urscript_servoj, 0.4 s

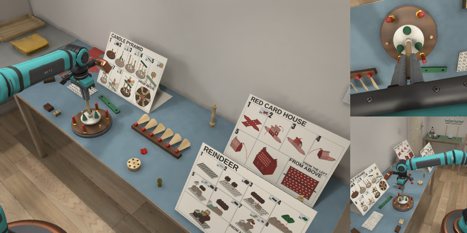R joints 0 5 100 0 76 14, 700 0 172, 0 0 -100, 23 97 0, 7. Base. Camera -154 -813 1081, 68 29 -68, 40 -91 1
servoj([-0.0010, 0.0811, 1.7375, -0.0034, 1.3188, 0.2388])
rq_move(238)
set_base([0.000, 0.000, 0.0000])

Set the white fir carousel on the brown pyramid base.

servoj([-0.0018, 0.0846, 1.7569, -0.0061, 1.2963, 0.2404])
rq_move(255)
